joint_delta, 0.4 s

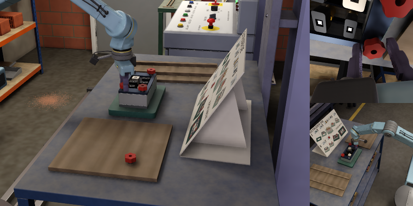R joints -17 57 -24 69 5 69 -56, 701 56 98, 0 0 -100, 45 -89 0, 37. Torso joints 576. Base. Camera 1025 -1158 615, -16 89 -43, 98 18 0

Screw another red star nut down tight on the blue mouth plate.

R574465636537383446047500 T499 B500500500
